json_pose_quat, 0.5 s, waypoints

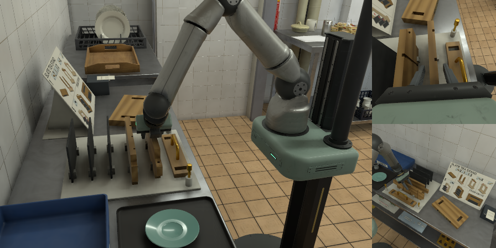R 516 -64 98, -2 -64 -77, -100 3 0, 46. Base. Camera 671 949 650, -24 -86 -45, -97 25 2
{"arm": {"position": [0.516, -0.064, 0.098], "rotation": [0.246, 0.654, -0.675, 0.239], "gripper": 0.046}, "base": [0.000, 0.000, 0.000]}

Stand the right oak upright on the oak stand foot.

{"arm": {"position": [0.516, -0.064, 0.097], "gripper": 0.000}}
